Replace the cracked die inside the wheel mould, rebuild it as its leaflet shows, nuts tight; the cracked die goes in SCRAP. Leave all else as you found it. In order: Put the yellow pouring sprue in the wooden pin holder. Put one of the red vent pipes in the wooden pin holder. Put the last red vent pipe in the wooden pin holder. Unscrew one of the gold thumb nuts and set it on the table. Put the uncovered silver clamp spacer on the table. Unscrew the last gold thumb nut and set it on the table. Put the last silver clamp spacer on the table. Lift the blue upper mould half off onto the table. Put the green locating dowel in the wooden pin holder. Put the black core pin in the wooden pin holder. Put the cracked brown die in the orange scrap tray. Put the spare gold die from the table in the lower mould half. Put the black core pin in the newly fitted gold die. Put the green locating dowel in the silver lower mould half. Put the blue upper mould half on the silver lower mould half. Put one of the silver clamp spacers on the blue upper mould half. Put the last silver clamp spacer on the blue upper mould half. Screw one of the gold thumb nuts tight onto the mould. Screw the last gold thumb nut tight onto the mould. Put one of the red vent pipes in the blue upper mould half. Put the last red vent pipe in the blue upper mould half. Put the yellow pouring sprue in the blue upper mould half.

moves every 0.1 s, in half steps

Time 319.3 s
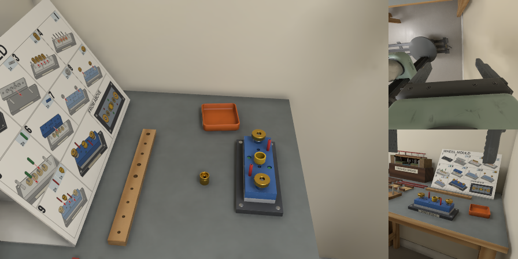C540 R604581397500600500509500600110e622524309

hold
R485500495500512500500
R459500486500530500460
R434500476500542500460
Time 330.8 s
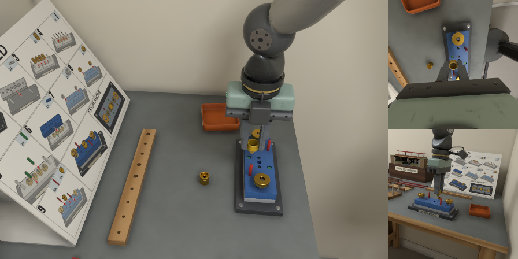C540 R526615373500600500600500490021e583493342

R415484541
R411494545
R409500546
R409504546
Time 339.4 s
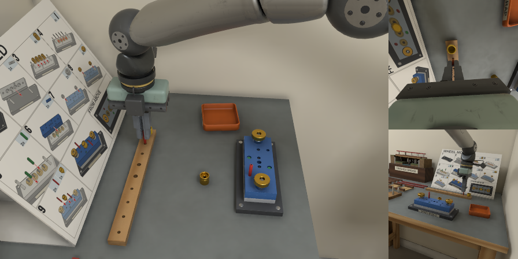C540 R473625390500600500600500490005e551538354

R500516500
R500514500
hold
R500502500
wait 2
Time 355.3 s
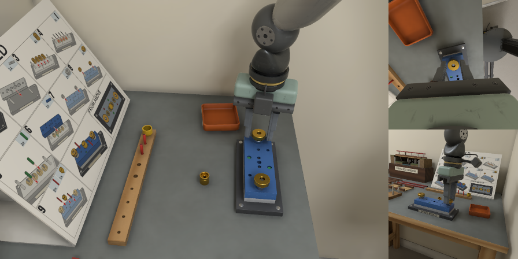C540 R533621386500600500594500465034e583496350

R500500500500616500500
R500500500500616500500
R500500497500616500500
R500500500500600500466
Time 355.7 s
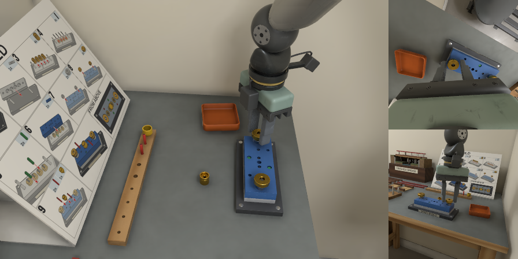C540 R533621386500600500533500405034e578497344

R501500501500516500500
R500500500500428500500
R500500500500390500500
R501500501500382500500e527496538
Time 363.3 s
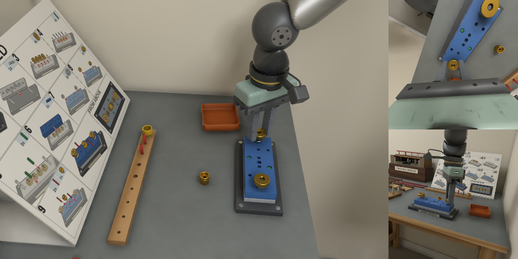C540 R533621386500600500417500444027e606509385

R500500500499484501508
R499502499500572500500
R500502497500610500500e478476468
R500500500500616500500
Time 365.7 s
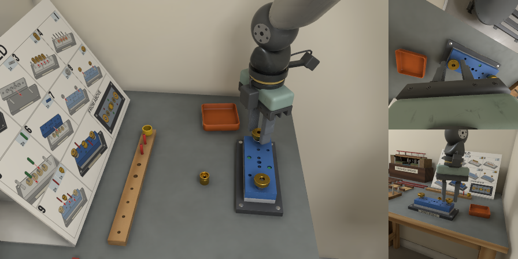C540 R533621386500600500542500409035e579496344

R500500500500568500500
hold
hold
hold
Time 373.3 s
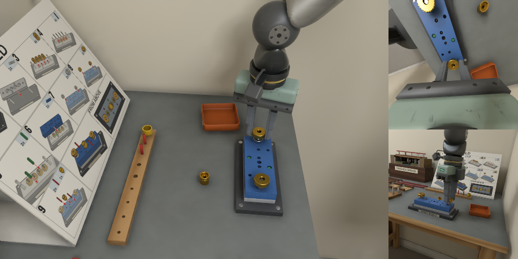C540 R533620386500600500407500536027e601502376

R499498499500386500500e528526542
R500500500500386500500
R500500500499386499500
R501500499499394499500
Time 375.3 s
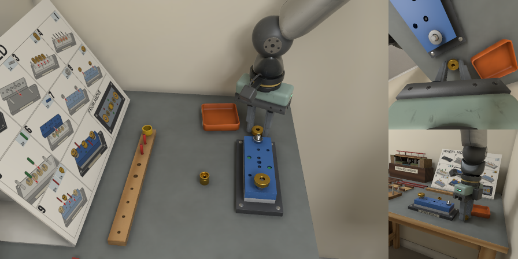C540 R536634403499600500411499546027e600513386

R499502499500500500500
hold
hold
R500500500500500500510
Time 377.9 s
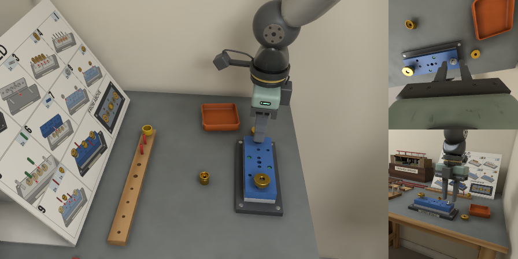C540 R533621386500600501520499598030e593497364

R500526500
R499508499
hold
R500500500499500501470
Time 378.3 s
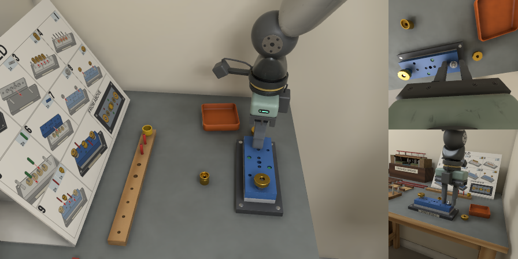C540 R533624385500600500520500598030e591499365

hold
hold
hold
hold
hold
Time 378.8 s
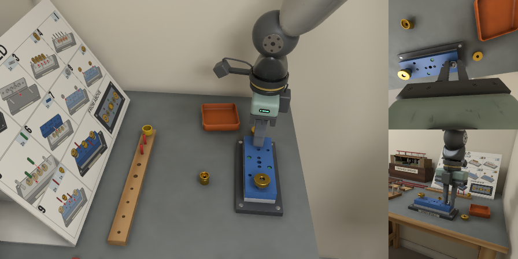C540 R533624386500600500520500598019e591499365

R500476500e514490498
R496454501500506500500e520482489
R476460503500536500500e498490483
R452484504500570500500e467506482
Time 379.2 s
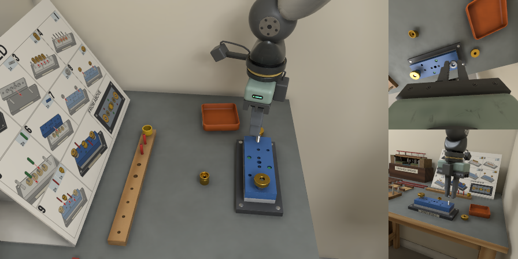C540 R531617386499600500531500595019e593497363

R438508506500584500500e445522485
R435526506500586500500e435536489
R440546506500588500500e435544492
R455560504500588500500
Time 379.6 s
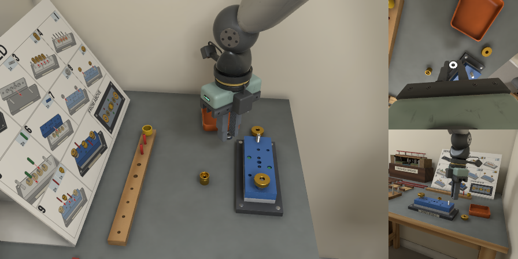C540 R516624387500600500587500548019e580504360

R473560503501588501500
R489550502501580501500
R497530500500550500500
R500514500
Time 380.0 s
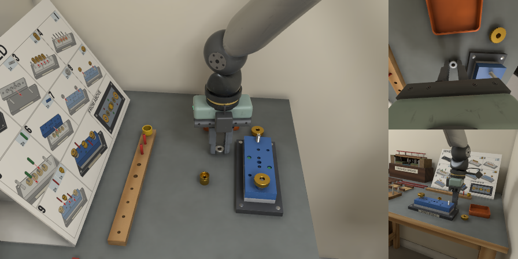C540 R513633388500600500600500503019e571511358

hold
R500502500
R500502500500500500500
hold
hold
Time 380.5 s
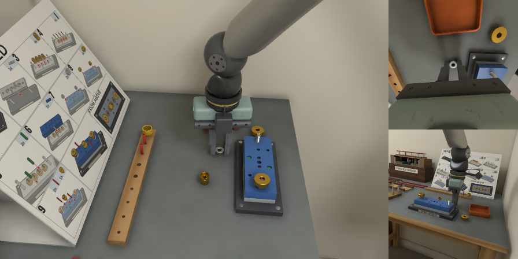C540 R514634387500600500600500503019e570511358

hold
R500500500500500500511
hold
hold
hold
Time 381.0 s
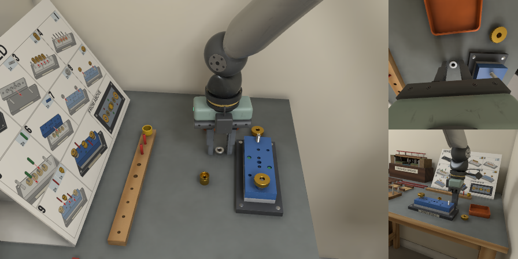C540 R514634387500600500600500503030e570511358

R500490500
R500474500
R503456494500518500500
R506440486500548500500
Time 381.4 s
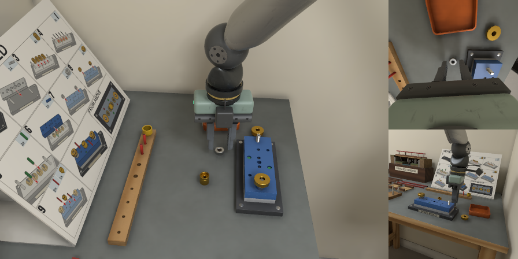C540 R514629387500600500600500497030e572508356

R517436468500570500507
R527440444500576500500
R537452428500576500500e532446435
R540468419500576500500e532454437
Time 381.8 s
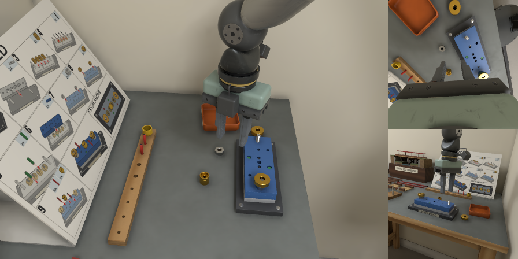C540 R519616376500600500584500445037e578496342

R541484418499576499500
R543496417499576499500
R535508429500576500500
R526518449500578500500
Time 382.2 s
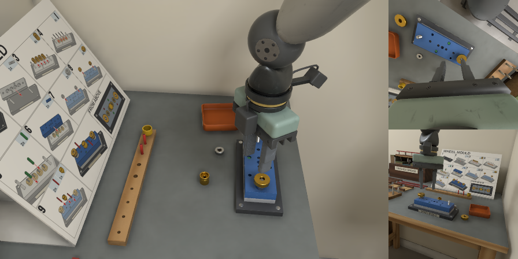C540 R528614358500600500539500408037e583490329

R514518471499560499500
R506508489499528499500
R501502499
hold
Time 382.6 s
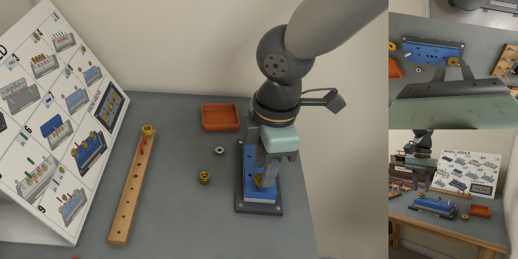C540 R530617355500600500512500401037e582490326

hold
R500506500
R500514500
R499522501
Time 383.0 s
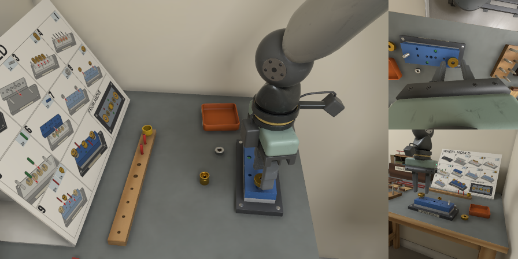C540 R530619355500600500512500401037e581491326

R499524501
R500514500
R501506499
hold
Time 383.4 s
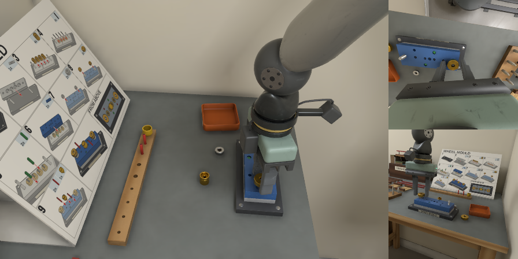C540 R530622355500600500513500401037e579492327

hold
R500500500501500501463
hold
hold
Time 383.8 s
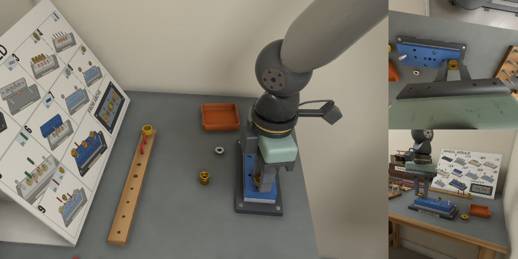C540 R530622355500600500513500401026e579492327

hold
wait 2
R500498500499450499500
R500498500500402500500
R500498500500388500500e514496539
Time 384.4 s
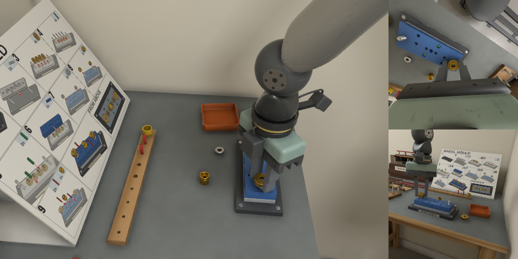C540 R530622355500600500557500418026e580492329

R500498500500386500500
R500498500500386500500
R500498500500386500500
R500498500500386500500
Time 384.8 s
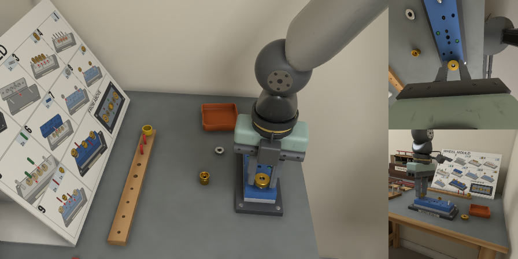C540 R530622355500600500600500491026e583491337

R500500500500386500500
R500500500500386500500e516504540
R500500500500386500500
R500500500500388500500
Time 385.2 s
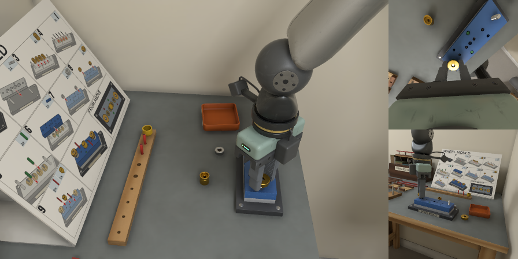C540 R530622355500600500571500571026e586492345

R500500500500388500500
R500500500500386500500
R500500500500386500500
R500500500500386500500e514512542
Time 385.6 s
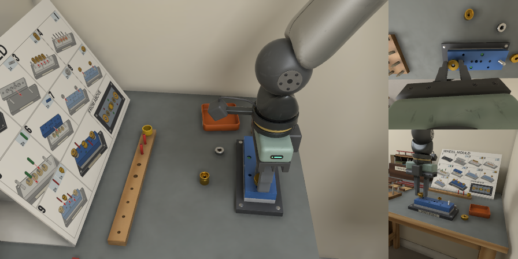C540 R530622355500600500491500600026e589494353

R500500500500386500500
R500500500500386500500
R500500500500386500500
R500500500500386500500e514520544
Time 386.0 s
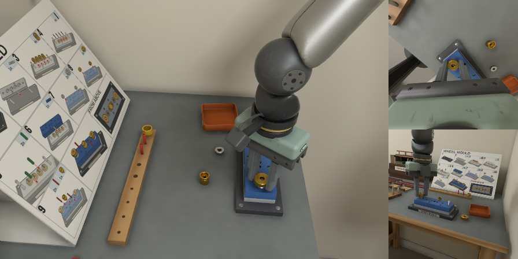C540 R530622355500600500418500557026e592497362

R500500500500388500500
R500500500500388500500
R500500500500386500500e515526546
R500500500500386500500
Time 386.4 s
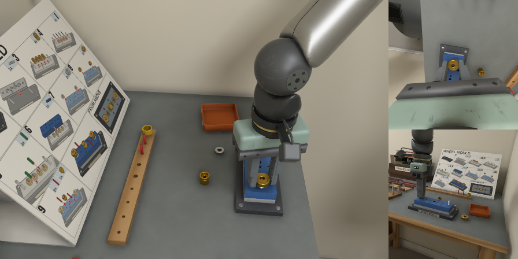C540 R530621355500600500404500473026e595502372

R500500500500386500500
R500500500500386500500
R500500500500402500510e513532540
R500500500500484500508
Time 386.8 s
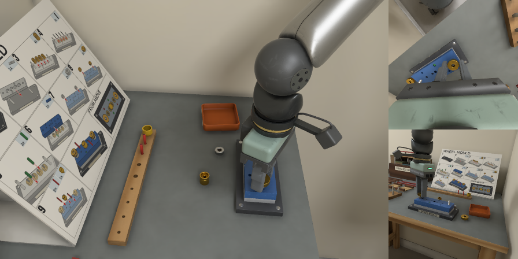C540 R530621355500600500445500416036e598509381

R500500500500572500500
R500500497500610500500
R501500499500618500500
R500500500500618500500
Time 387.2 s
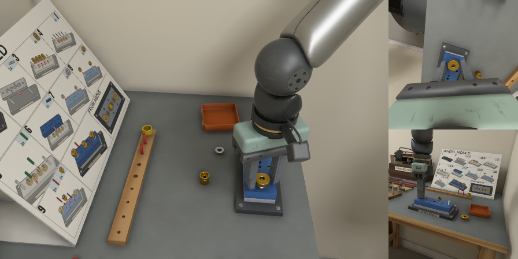C540 R530622355500600500401500483034e595503373

R500500500500616500500e489476461
R500498500499616501500
R500500500500618500500
R500500500500616500500
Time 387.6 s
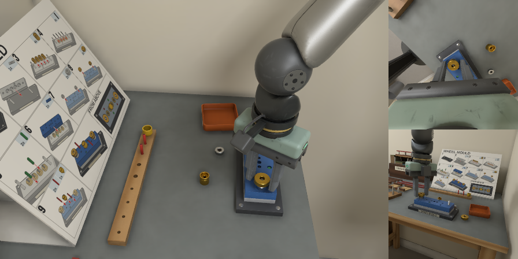C540 R530622355500600500425500566034e592497363

R500500500500616500500
R500500500500616500500
R499500499500616500500e487488466
R500498500500616500500
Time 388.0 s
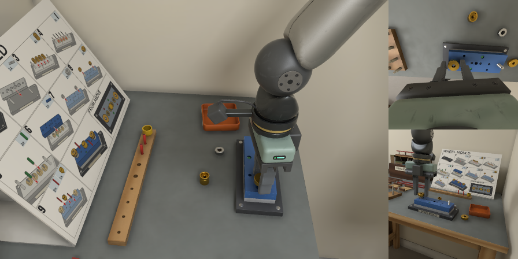C540 R530621355500600500505500600034e589494354

R501498501500616500500
R500500500500616500500
R500500500500616500500
R500500500500616500500
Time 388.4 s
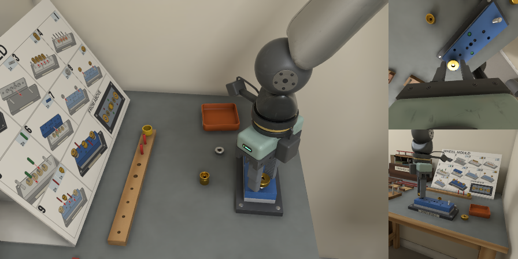C540 R530621355500600500581500558034e586492345

R500500500500616500500
R500500500500616500500e490498471
R500500500500616500500
R500500500500616500500
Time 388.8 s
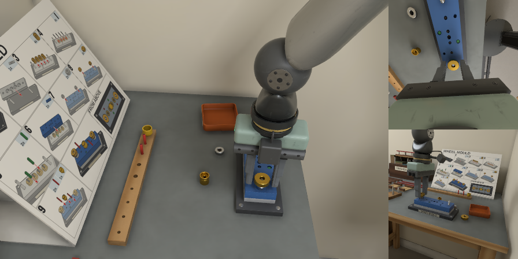C540 R530621355500600500596500473034e583491338

R499500499500616500500
R500500500500616500500
R501500501500600500466
R500500500501518501500
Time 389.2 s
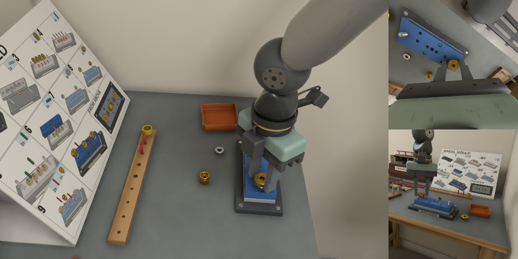C540 R530621355500600500553500415027e580492330

R500500500501428501500e510498526
R500500500500388500500
R500500500500382500500
R500500500500382500500
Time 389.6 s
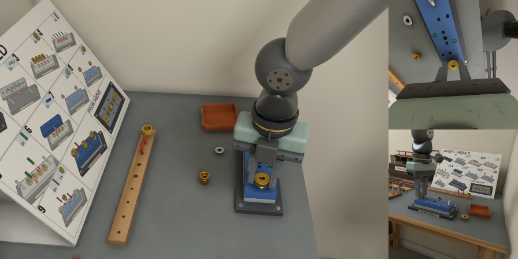C540 R530621355500600500598500480026e583491337

R500500500500384500500
R500500500500384500500
R500500500500384500500e516506540
R500500500500384500500
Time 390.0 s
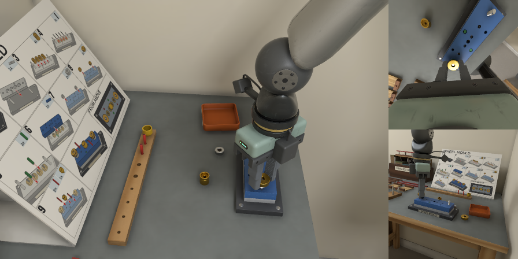C540 R530621355500600500583500555026e586492344

R500500500500384500500
R500500500500384500500
R500500500500384500500
R500500500500384500500e513512543
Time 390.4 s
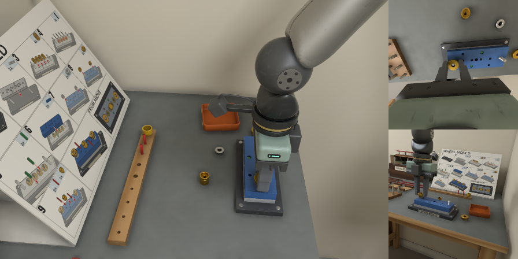C540 R530621355500600500498500600026e589493352

R500500500500382500500
R500500500500382500500
R500500500500384500500
R500500500500384500500e515520546
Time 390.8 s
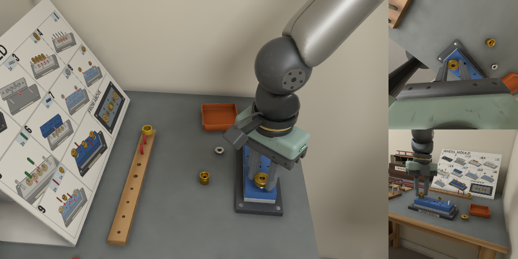C540 R530621355500600500420500560026e592497362

R500500500500384500500
R500500500500384500500
R500500500500384500500
R500500500500384500500e515530549
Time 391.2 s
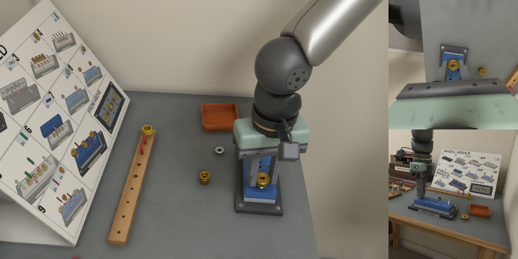C540 R530621355500600500403500476026e595502371

R500500500500384500500
R500500500500382500500
R500500500500390500500
R500500500500434500500
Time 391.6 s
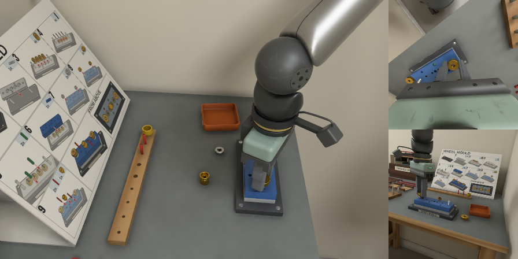C540 R530621355500600500452500412026e598508381

R500500500500478500500
hold
hold
R500502500500550500510e496490487
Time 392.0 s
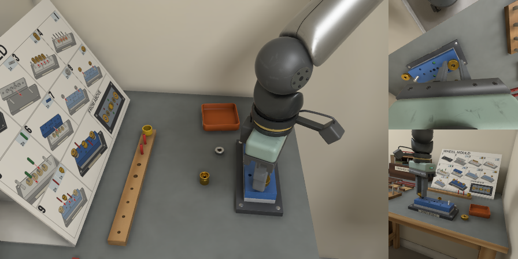C540 R530621355500600500451500413026e598509382

R500502500500600500508
R500500500500616500500
R500498500500616500500
R500500500500618500500
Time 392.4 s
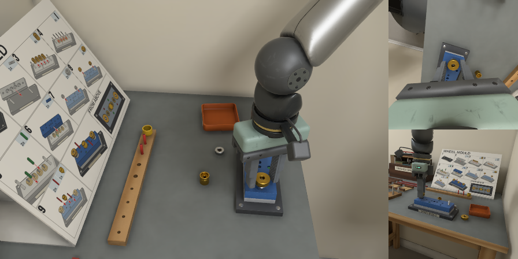C540 R530621355500600500404500471034e596503373

R500500500500618500500e487476460
R501500499500616500500
R500500500500616500500
R499498499500616500500
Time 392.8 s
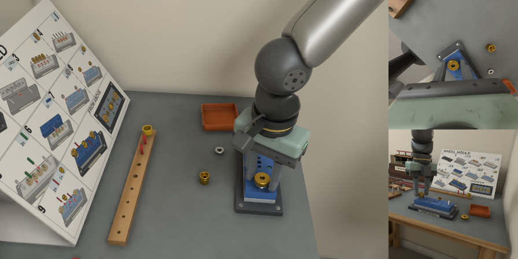C540 R530621355500600500425500566034e592497363

R500498500500616500500
R500500500500616500500
R500500500500616500500
R500500500500616500500e488490467
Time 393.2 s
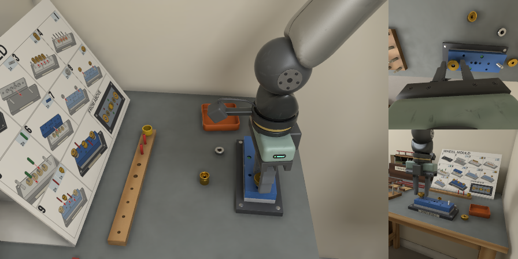C540 R530621355500600500505500600034e589494354

R500500500500616500500
R500500500500616500500
R500500500500616500500
R500500500500616500500
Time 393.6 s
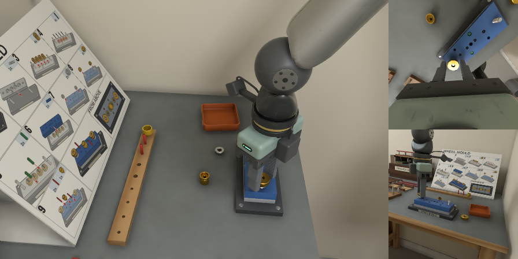C540 R530621355500600500581500558034e586492346

R500500500500616500500
R500500500500616500500e491496470
R500500500500616500500
R500500500500616500500
